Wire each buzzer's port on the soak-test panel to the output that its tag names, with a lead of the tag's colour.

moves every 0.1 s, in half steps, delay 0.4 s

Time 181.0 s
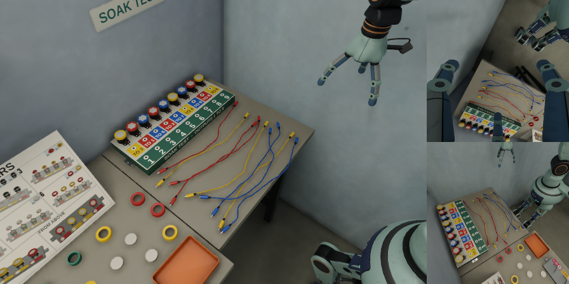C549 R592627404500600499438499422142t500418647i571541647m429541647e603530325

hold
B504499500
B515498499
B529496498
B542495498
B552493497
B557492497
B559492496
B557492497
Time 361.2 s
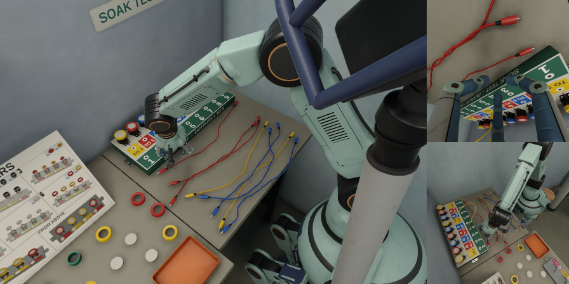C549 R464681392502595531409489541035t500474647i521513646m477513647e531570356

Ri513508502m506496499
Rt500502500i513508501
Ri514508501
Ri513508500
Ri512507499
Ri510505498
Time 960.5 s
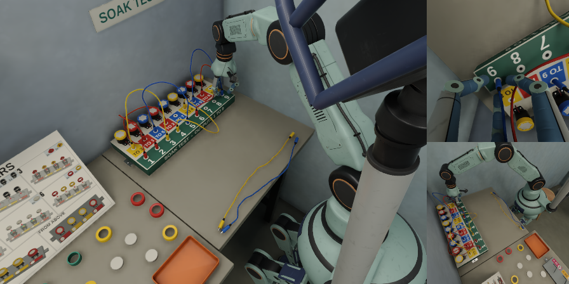C549 R504684469495600500402496518036t500474647i521512647m477513647e544587398

R500482500501500498500
R500466500501500496500
R500454500499500496500
R500450500499500496500
R500450500
R500462500499500497500
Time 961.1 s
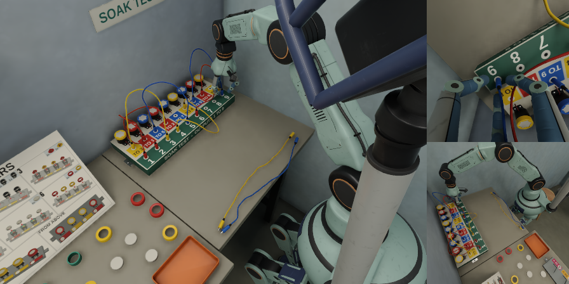C549 R504682469496600500402496518036t500474647i521512647m477513647e544587397

R500476500499500496500
R500490500
hold
hold
hold
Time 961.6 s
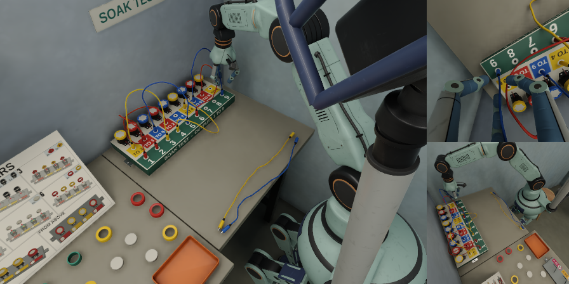C549 R504670469499600500402499518036t500474647i521512647m477513647e545584395

R500498500
R500494500
R500490500
R500488500
R500488500
R500488500
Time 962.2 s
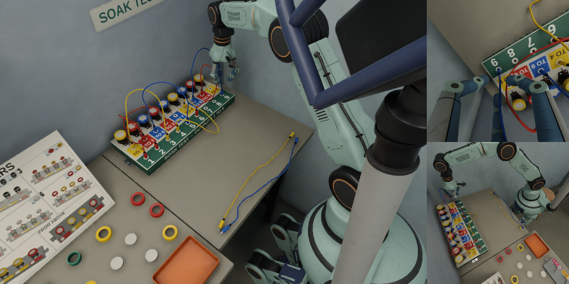C549 R504668469501600500402501518036t500474647i521512647m477513647e544584395

R500488500
R500490500
R500490500
R500490500
R500490500
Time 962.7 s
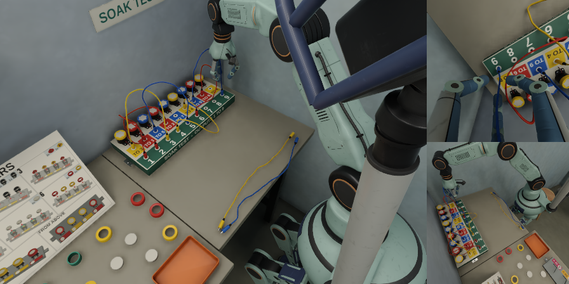C549 R504665469501600500402501518036t500474647i521512647m477513647e545584395

R500488500
R500488500
R500488500
R500490500
R500490500
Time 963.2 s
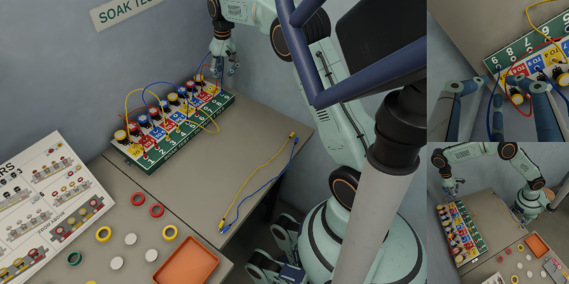C549 R504662469501600500402501518036t500474647i521512647m477513647e545583394

R500488500
R500488500
R500490500
R500488500
R500488500
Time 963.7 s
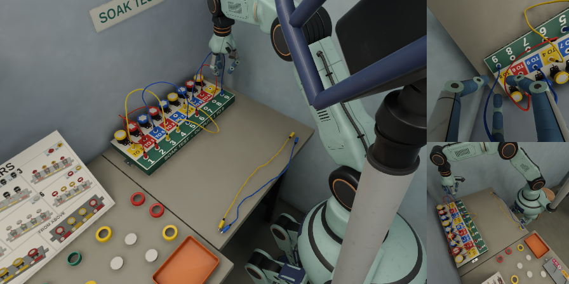C549 R504659469501600500402501518036t500474647i521512647m477513647e545583394

R500488500
R500490500
R500490500
R500490500
R500488500
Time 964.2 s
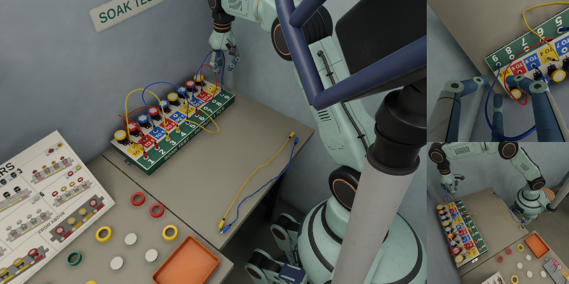C549 R504656469501600500402501518036t500474647i521512647m477513647e545582394

R500488500
R500488500
R500490500
R500490500
R500490500
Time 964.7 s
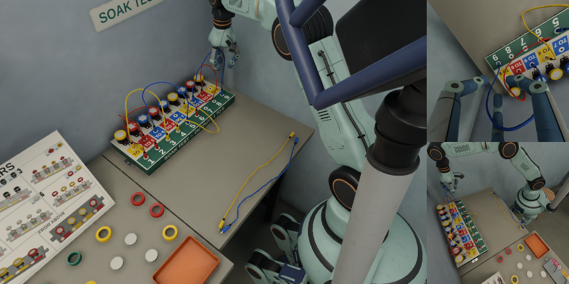C549 R504653469501600500402501518036t500474647i521512647m477513647e546582393

R500488500
R500488500
R500490500
R500490500
R500490500
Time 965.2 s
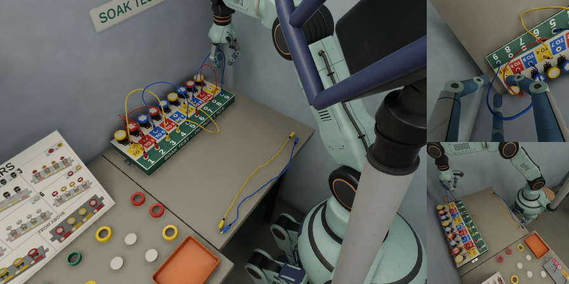C549 R504650469501600500402501518036t500474647i521512647m477513647e546582393

R500488500
R500488500
R500490500
R500490500
R500488500
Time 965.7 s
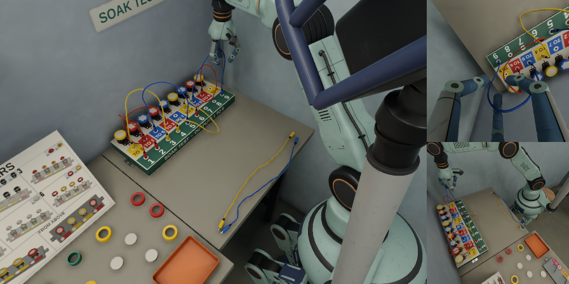C549 R504647469501600500402501518036t500474647i521512647m477513647e546582393

R501488498
R501488498
R498488499
R499490502
R500490500
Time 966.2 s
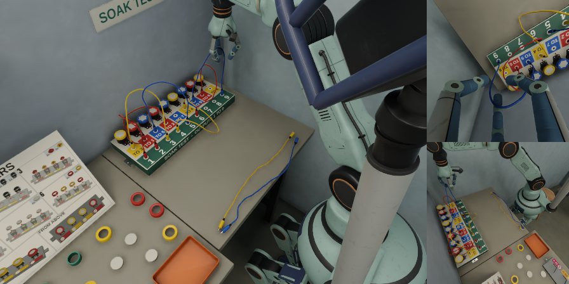C549 R504644469501600500402501518036t500474647i521512647m477513647e546582393

R500488500
R500488500
R500490500
R500488500
R500486500
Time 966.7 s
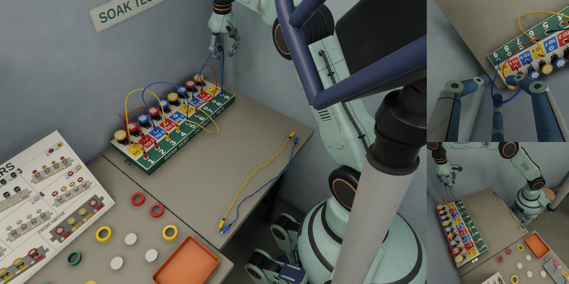C549 R504641469501600500402501518036t500474647i521512647m477513647e546582393

R500488500
R500490500
R500490500
R500488500
R500490500
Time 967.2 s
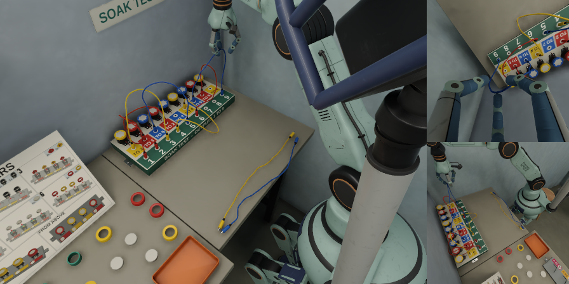C549 R504638469501600500402501518036t500474647i521512647m477513647e546582394

R500490500
R500488500
R500488500
R500490500
R500492500
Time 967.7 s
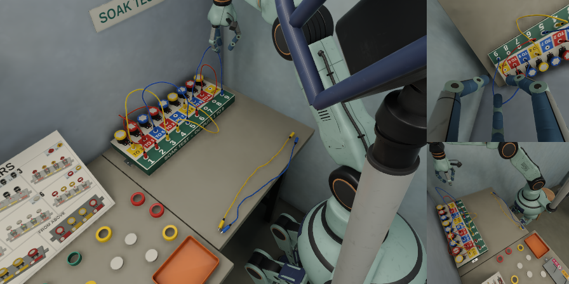C549 R504635469501600500402501518036t500474647i521512647m477513647e546582394

hold
hold
hold
hold
hold
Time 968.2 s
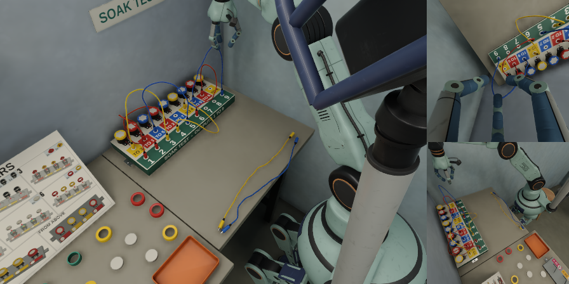C549 R504632469500600500402501518036t500474647i521512647m477513647e546583394

R501492498
R503484492
R506474477502498501500
R507468456502494501500
R506486428500492500500
R501514410498492499500
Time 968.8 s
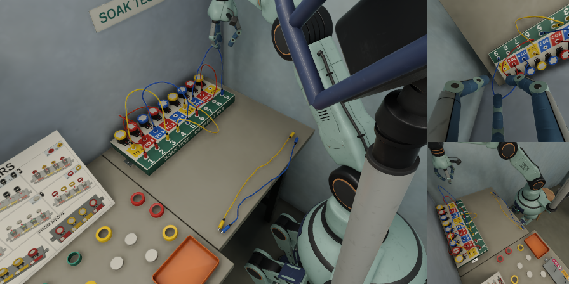C549 R504631469501600500402501518036t500474647i521512647m477513647e546583394

R501530399498490499500
R501536399500490500500
R501538399500490500500
R501540399498492499500
R499542398498490499500
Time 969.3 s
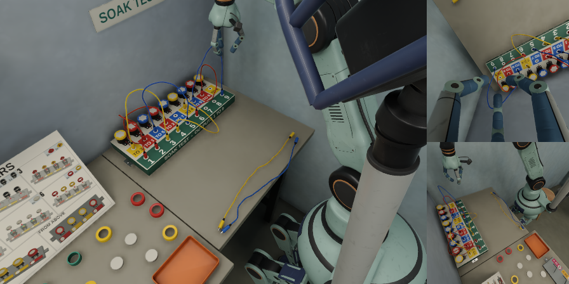C549 R505629451500600500401500511036t500474647i521512647m477513647e550569380

R500542401497490501500
R500544401497492501500
R500542403498490499500
R500542401498490499500
R501544399500490500500
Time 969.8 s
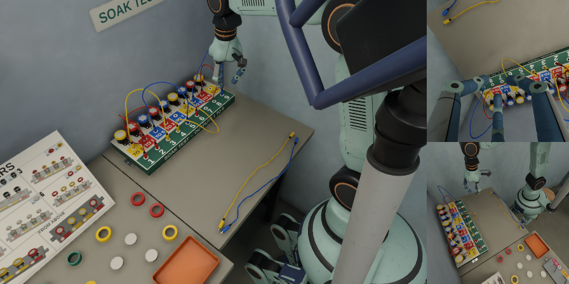C549 R505640423500600501400500502036t500474647i521512647m477513647e559557360

R501544399500490500500
R498544400497490501500
R498542402497492501500
R498542400498492499500
R501544399498490499500
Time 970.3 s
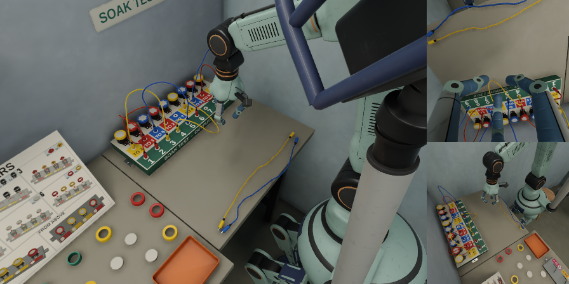C549 R505652396500600501400500493036t500474647i521512647m477513647e567553348

R500544401497490501500
R498544400497490501500
R498544400497490501500
R498550402497490501500
R498554413498490499500
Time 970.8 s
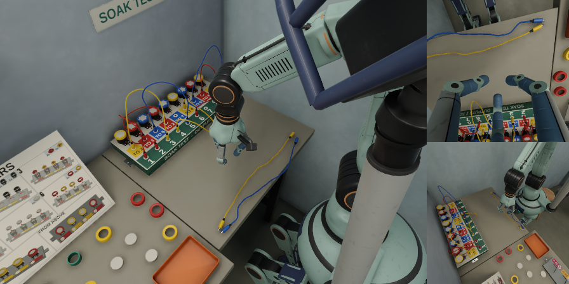C549 R505664369501600501401501484036t500474647i521512647m477513647e573552345

R499560434498492499500
R498560457497494501500
R499546478
R501532492
R499514497
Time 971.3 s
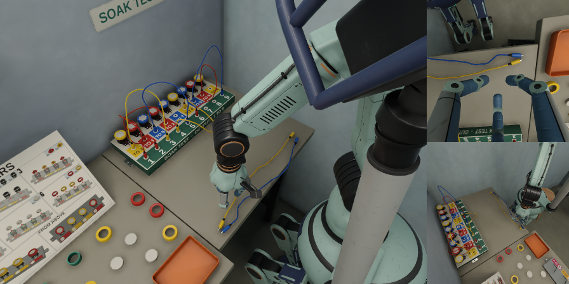C549 R505677343500600501403501475036t500474647i521512647m477513647e568553346

hold
R500500500
hold
hold
R499504504500492500500
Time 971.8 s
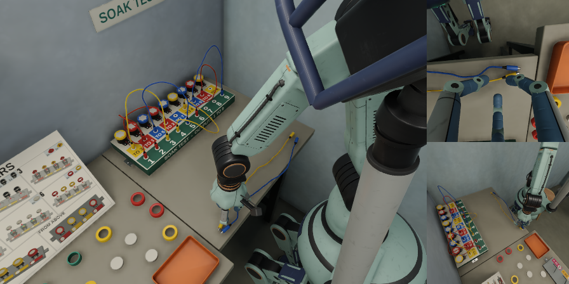C549 R505686339500600500404500473036t500474647i521512647m477513647e558555346

R497510508500482500500
R497514509500472500500
R498518512501466498500
R499520510501466498500
R499522508500472500500
R498524506500484500500
R496522505500494500500
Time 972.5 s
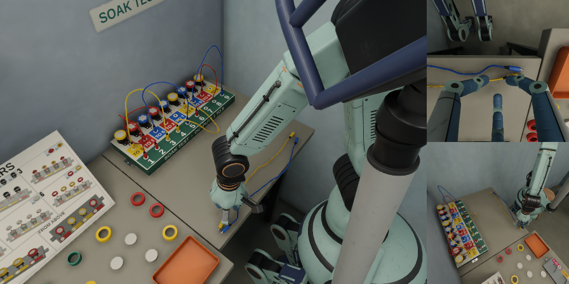C549 R504688340500600500408500461036t500474647i521512647m477513647e556555346

R486514510
R476506515
R470502519
R472500520
R473498518
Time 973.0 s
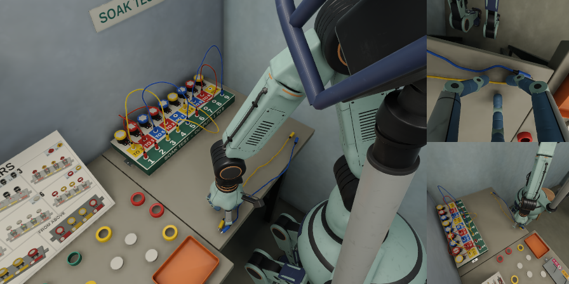C549 R504694342501600500418500443036t500474647i521512647m477513647e550558347

R478494514
R487480502
R492466491
R496466488
R497472490
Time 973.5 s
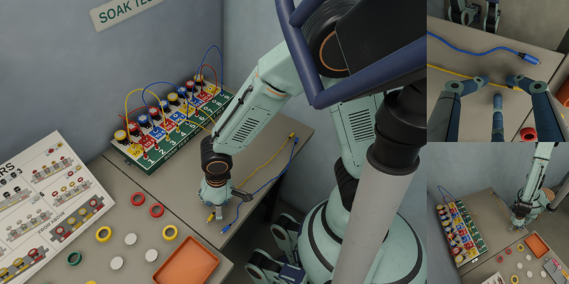C549 R497695347501600500418500443035t500474647i521512646m477513646e546560348

R498484495
hold
hold
hold
R500500500500510500500
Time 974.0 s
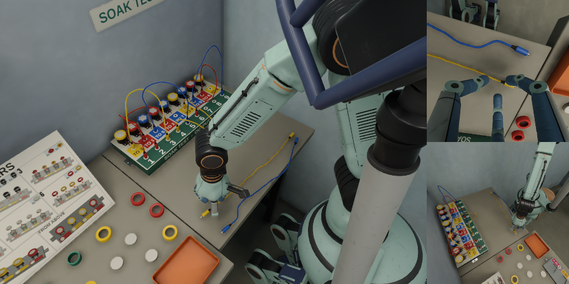C549 R495688346500600500418500443035t500474647i521512646m477513646e550558347

R500498500500522500500
R500494500499530502500
R500492500499534502500
R497492501498536499500
R493492502498536499500
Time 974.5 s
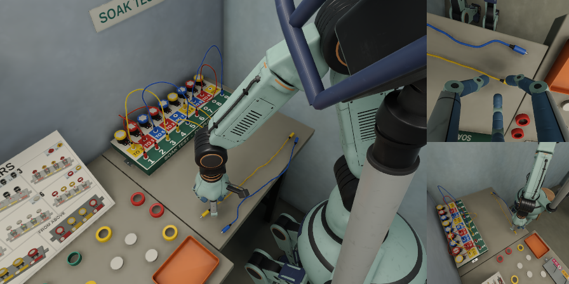C549 R494687345500600500416500446035t500474647i521512646m477513646e550558347

R488492504499538502500
R486492504499538502500
R486494504498538499500
R486498504498536499500
R486500504497536501500
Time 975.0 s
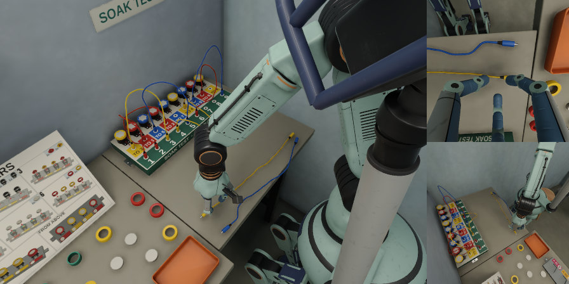C549 R494685346500600499403500475035t500474647i521512646m477513646e552557347

R488500504499536502500
R490498503500532500500
R491498501500524500500
R493500502499512502500
R495500502499504502500
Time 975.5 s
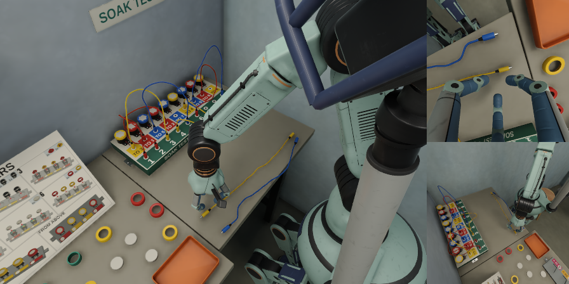C549 R490684347499600498401499510035t500474647i521512646m477513646e551558348

hold
R500500500
hold
hold
hold
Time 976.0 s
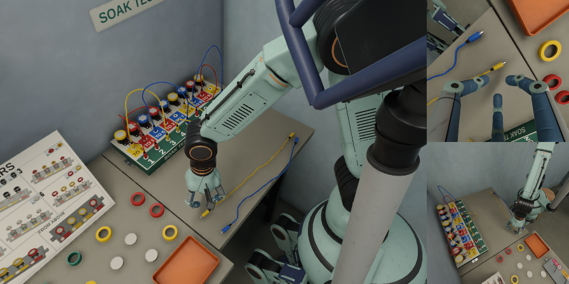C549 R488684347498600498404498529035t500474647i521512646m477513646e550558348

R502506494
R504512489501502498500
R506520483
R507528481500502500500
R506530483
R505528487500502500500
R503520492
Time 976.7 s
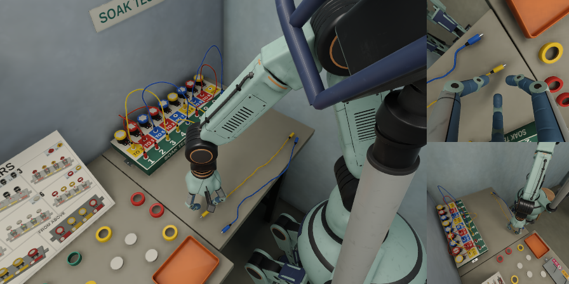C549 R488686346498600499404499529035t500474647i521512646m477513646e549558348

R501512498
R500506500
hold
hold
hold
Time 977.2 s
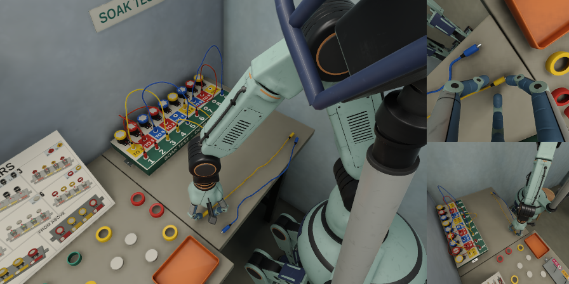C549 R489692342499600499405499531035t500474647i521512647m477513646e544560347

Rt500501500m501500500
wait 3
Rt500501500m501499500
hold
hold
Rt500501500
hold
Rm501500500
Rt500501500
hold
R500502500t500512500m507495501
R500508500m507495501
R500514500m508495500
R500512500m507496499
hold
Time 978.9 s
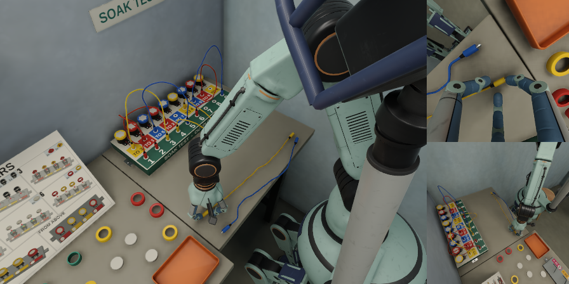C549 R489693342498600499405499531031t500477646i521512647m480512646e543561347

Rt500502500m507496498
Rt500503500i499499501m509495497
Rt500504500m511494496
Ri498498502m513493495
Rt500505498m514492493
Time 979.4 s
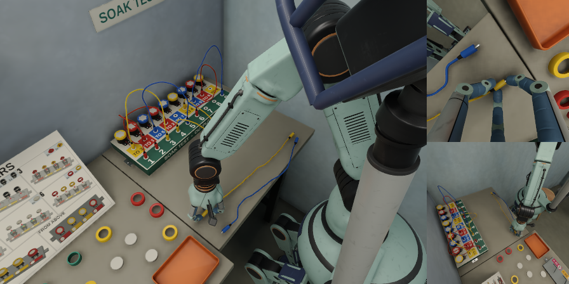C549 R489695342498600499405499531019t500487647i522513646m487507648e542561347

hold
R500506500
hold
R502506501498500499500
R502506501495500502500
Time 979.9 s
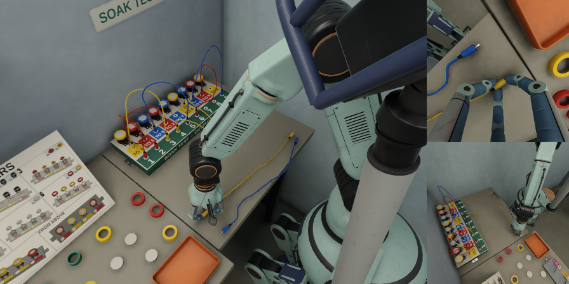C549 R489694342498600498405498531017t500487648i522512648m489507648e542561347

R502506501490500509500
R504504501483498518500
R506502502477496524500
R505500504477496524500t500501498i499501497m500499498
R504500506478494522500t500502497i502504497m498497497
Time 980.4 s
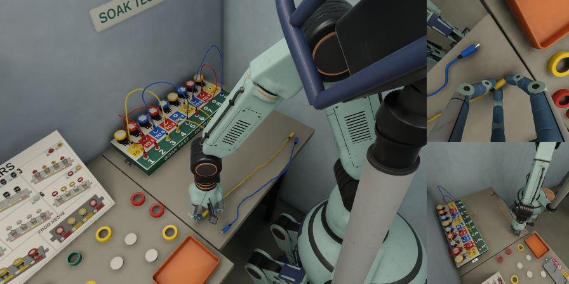C549 R489694342496600496405497531017t500487648i522512648m490507648e543561348

R504500506477492524500t500503496i504506498m494496498
R502500505474490525500t500505496i503503499m496493497
R502498505474490527500t500506497i500499500m498492498
R502498505474490527500t500506499m503492498
R501500504472490526500
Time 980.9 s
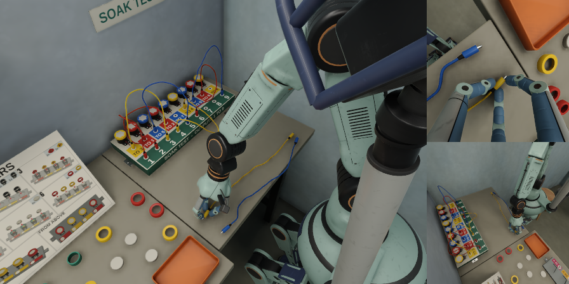C549 R490694343477594475406484529018t500487647i521513646m489508646e548559351

R501502504472488526500
R502502505473490524500t500499501i499499501m508502500
R502502505471490524500t500498502m514503499
R501502503475490519500t500497502m515506499
R501502503483492513500m516502496
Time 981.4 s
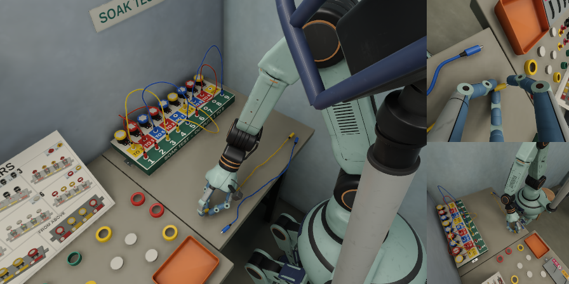C549 R490693343459576450409469527020t500489646i523513646m484505647e545563360

R502502501489496507500t500501499m511497495
Rt500502498m500495498
Rm492496501
Rm489498502
hold
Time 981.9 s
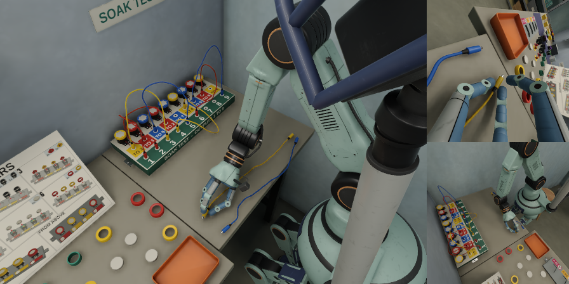C549 R490693344452556433413459528017t500486648i522513647m499511646e537572373

Rm495500501
Rm494500502
Rm498500501
hold
Rm501500500
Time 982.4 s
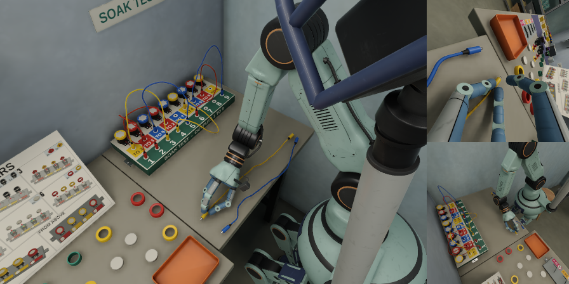C549 R490693344452555432413459528015t500488646i522513647m492506646e536573374

Ri491495500
hold
Ri491495500
hold
hold
